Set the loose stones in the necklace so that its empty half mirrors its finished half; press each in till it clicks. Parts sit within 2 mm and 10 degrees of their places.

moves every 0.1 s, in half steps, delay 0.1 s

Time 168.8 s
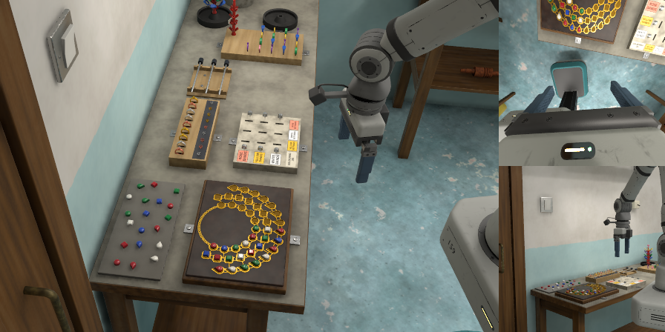C545 R557691449500600500485500599110e621572420

hold
B504500500
B513500500
B525500500
B535500500
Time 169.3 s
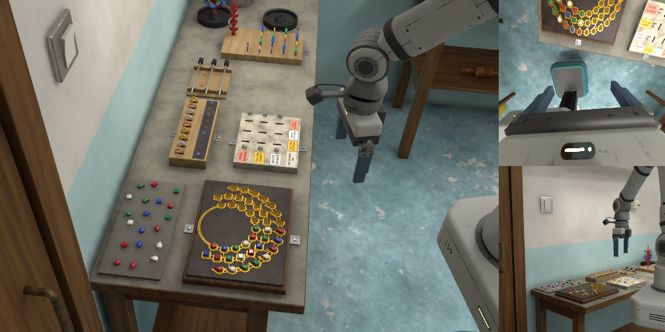C545 R554691449500600500485500599110e619572420

B541500500
B542500500
B538500500
B529500500
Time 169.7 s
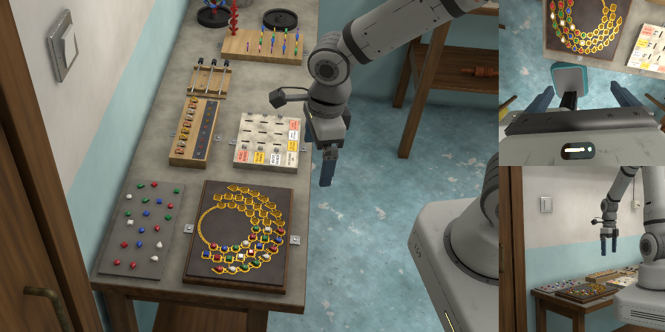C545 R537691446500600500485500599110e604572417

B517500500
hold
hold
hold
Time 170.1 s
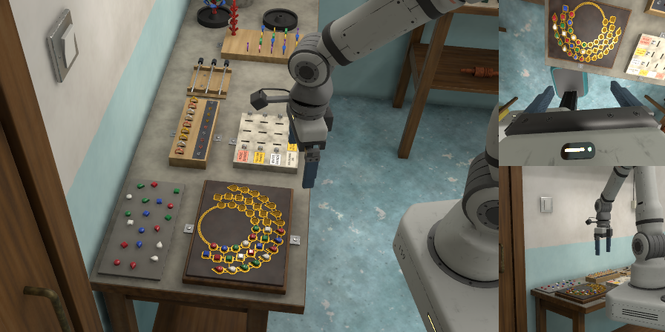C545 R532691445500600500485500599110e596572416

hold
R488508501500504500460
R474518504500508500460
R446536509500518500460
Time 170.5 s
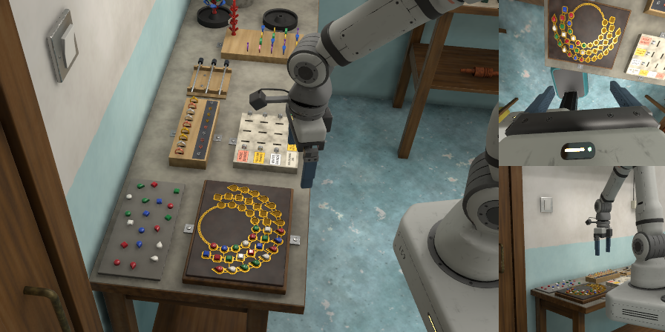C545 R530692446500600500487500599103e595572416

R425552513500524500460
R413562514500528500460
R411562512500528500460
R411560512500530500460
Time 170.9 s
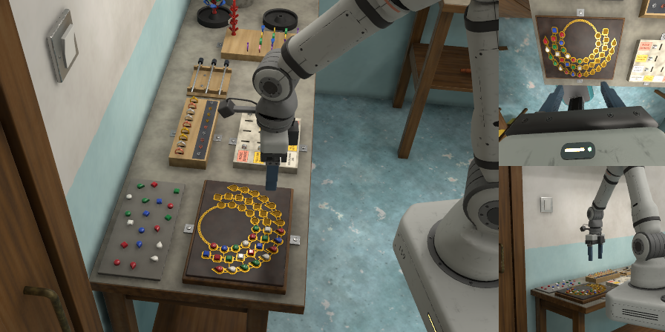C545 R516703448500600500504500600067e579576422

R411560514500530502460
R411562514500530502464
R413562514500528502500
R413560514500528500500
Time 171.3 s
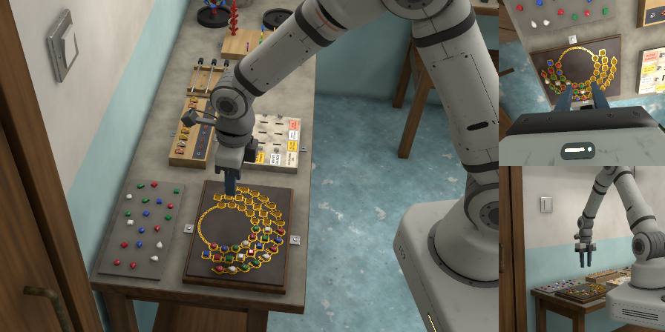C545 R498715451500600500524500597031e559586428

R411560514500530500500
R411560514500530502500
R411560512500528502500
R413560512500528502500
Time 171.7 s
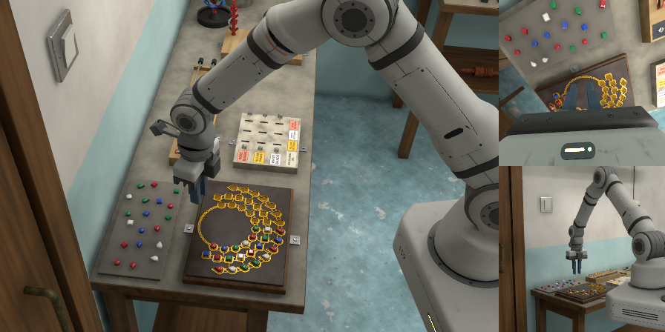C545 R480727454500600500543500590018e543600432

R417558513500528500500
R435544510500522502500
R458528507500514502500
R482510503
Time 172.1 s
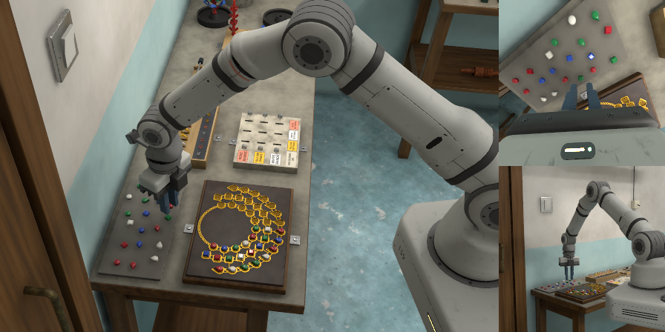C545 R465738457500600500558500581018e531615435

hold
hold
hold
hold
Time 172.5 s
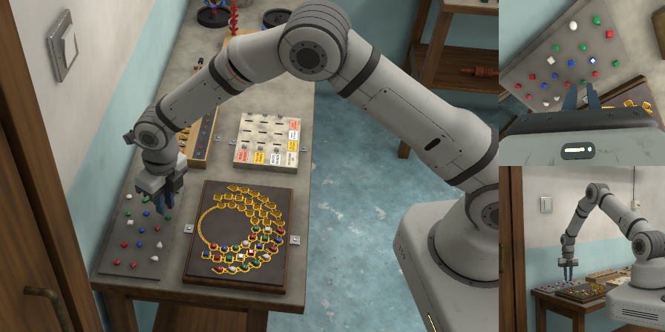C545 R464739457500600500559500581018e529618435

R504520500
R506536502502500500500
R506532502
R502512500
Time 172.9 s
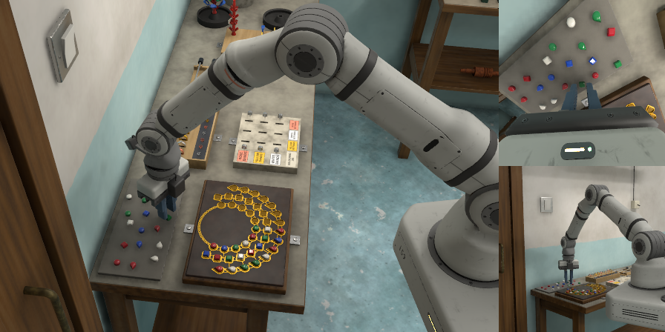C545 R464743457500600501559499581018e528619436

hold
hold
hold
R500508500500502502500
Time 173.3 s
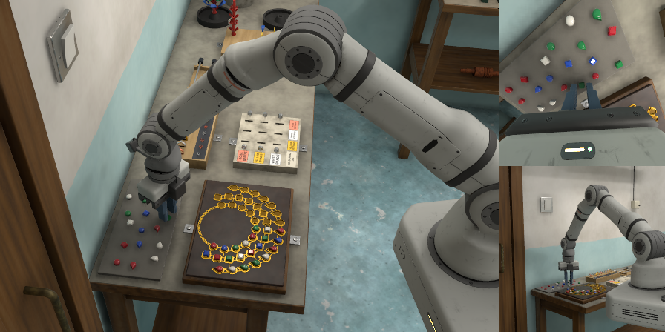C545 R465744457500600501559499581018e528620436

R500514500500504502500
R500514500
hold
R500502500
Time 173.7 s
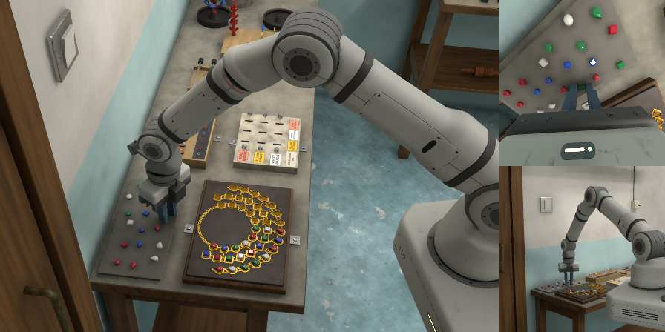C545 R464746457499600501561500579018e527621436

R502500500500500500482
hold
hold
hold
hold
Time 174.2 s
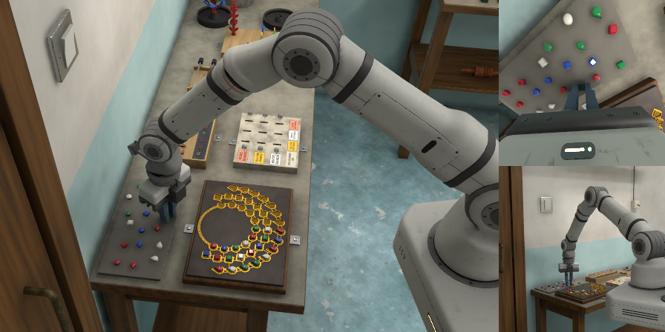C545 R465746457499600501561500579012e527621436

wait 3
R500486500
R502472500
R516464499500508500500
R536466498500520500500
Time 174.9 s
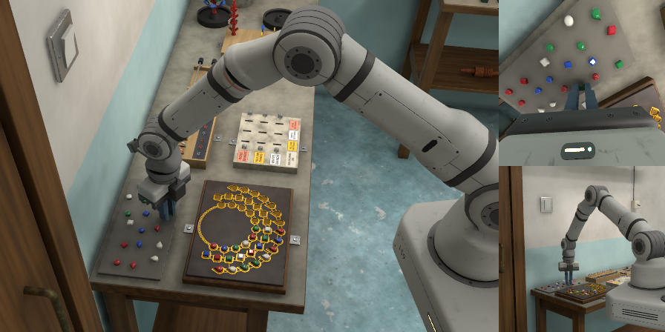C545 R465743457499600501561500579011e529618435

R568470496500538500500
R598476494500554498500
R616486493498562498500
R618494490498564500500
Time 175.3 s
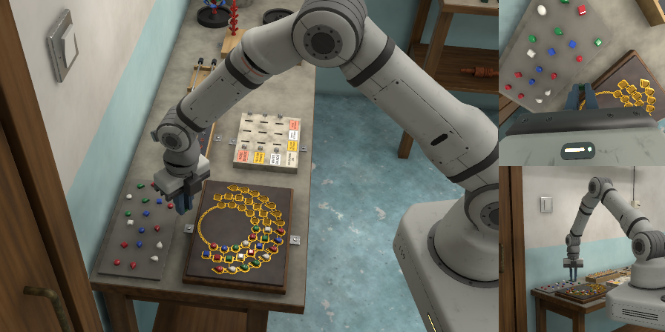C545 R477738456499600501578500563011e535609435

R616500491500564500500
R616500491500564498500
R616500493500564498500
R610500493500560500500
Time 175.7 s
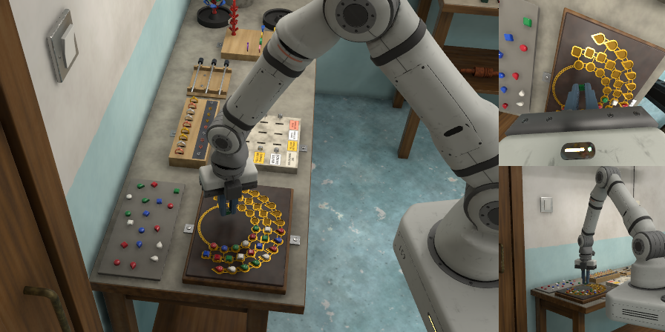C545 R503737453499600500598500518011e548597435

R586506494500546500500
R554512495500530498500
R524512498500514498500
hold
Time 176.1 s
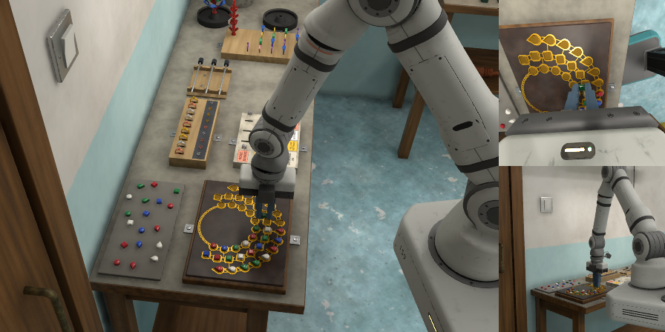C545 R518738452499600501599501490011e551594436

hold
R500498500500500500500
hold
R500504500
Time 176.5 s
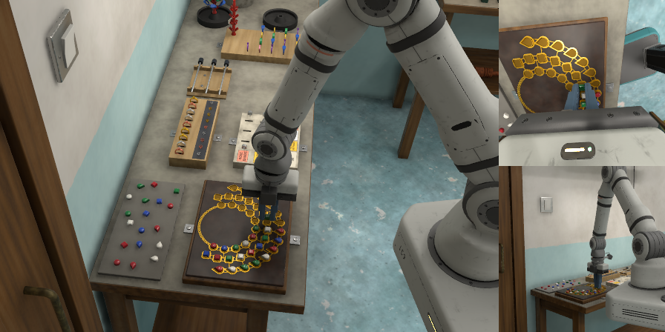C545 R519739452500600501599500488011e551594436

R500512498
R498518498
R498516498
R500514500
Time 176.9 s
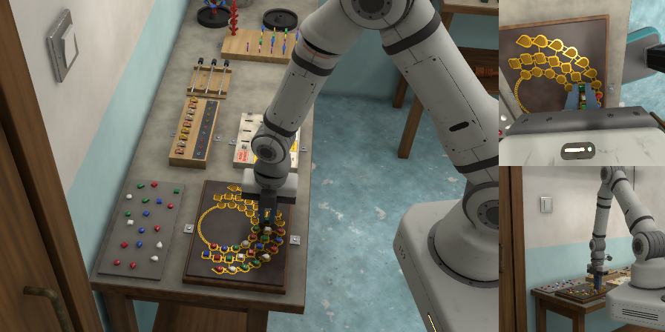C545 R519742452500600501599500488011e549596437

R500516500
R500520500
hold
R498512500
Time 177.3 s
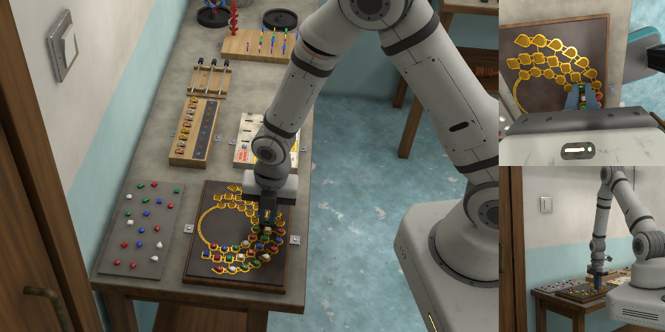C545 R519742452500600500599500488011e549596437

R498502500
R500496500
hold
R500496500
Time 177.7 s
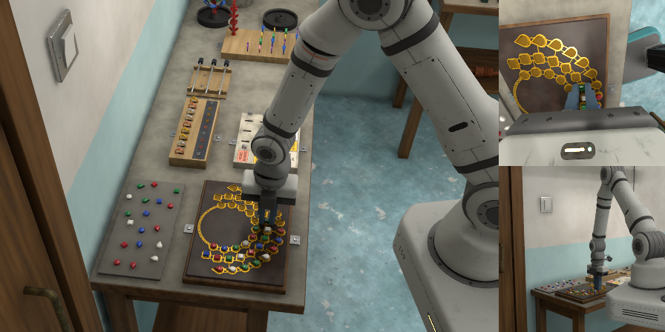C545 R519741452500600501599500488011e549596437

hold
hold
R500502500
R500506500500500500510
R500506500500500500504
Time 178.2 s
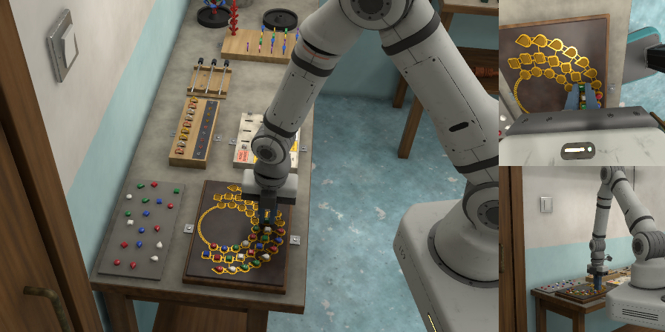C545 R519742452500600501599500488011e549596437

R500502500
R500492500
R500484500
R500484500
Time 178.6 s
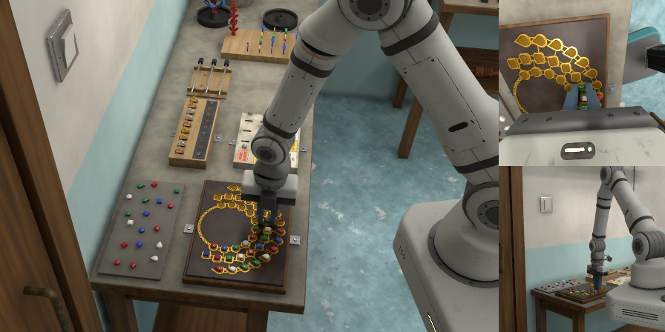C545 R519742452500600501599500488015e549596437

hold
R500498502
R500498502500500500485
R500498500
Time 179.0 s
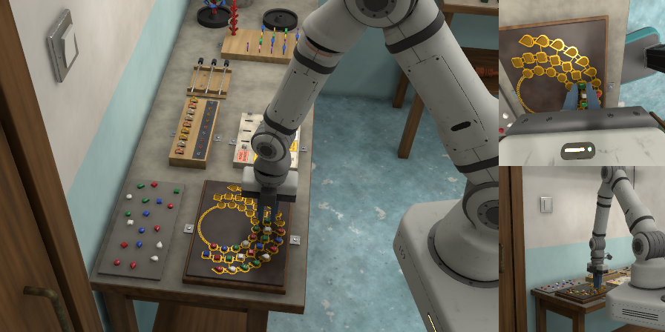C545 R519740452500600501599500488015e551594436

hold
hold
R500502500
R500506500
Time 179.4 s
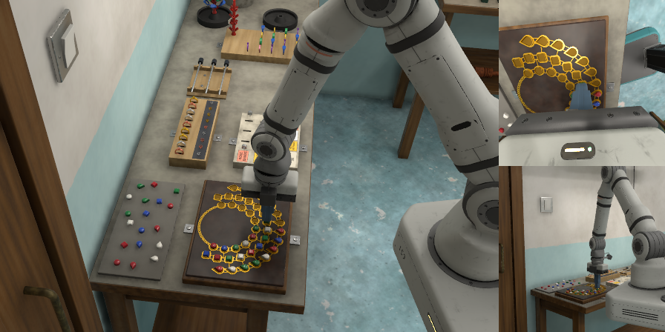C545 R518739452500600501599500488000e551594436

R500510500
R500514500
R500516500
R500524500
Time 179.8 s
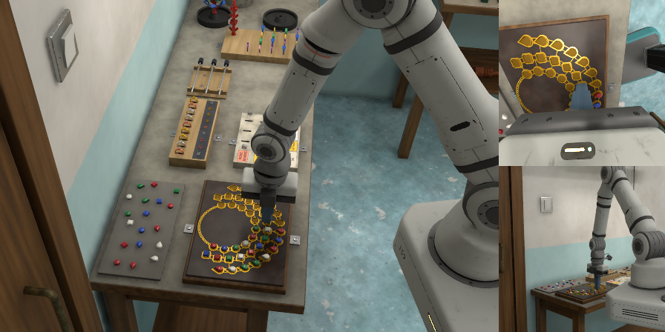C545 R518740452500600501599500488000e550595436

R500528500
hold
R500530500
hold
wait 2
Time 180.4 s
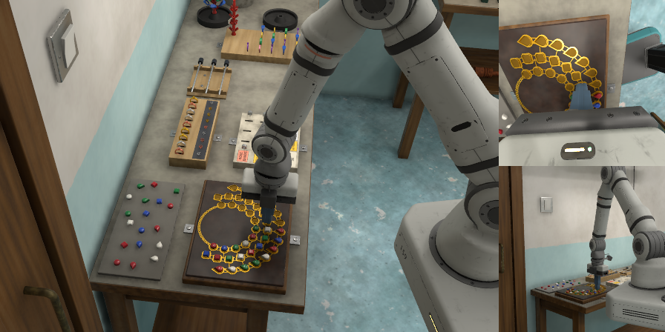C545 R519741452499600501599501488000e550596437

R500516500
R500502500
R500488500
R496478498
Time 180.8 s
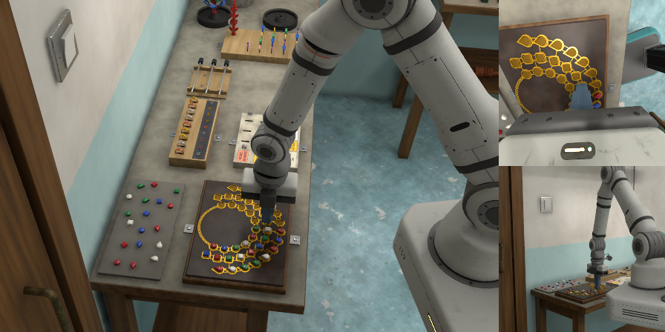C545 R518741452500600501599500488000e550595436

R486478497500496500500
R468490494500488500500
R433498488500476500500
R405500480500468500500
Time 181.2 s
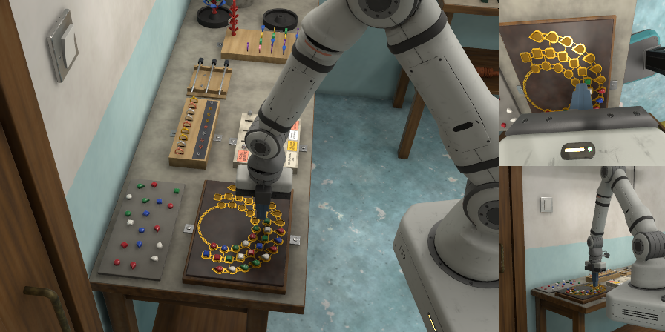C545 R512737451500600501600500496000e550595434

R390500477500462500500
R388500477500460502500
R388500477498460502500
R388500477498462500500
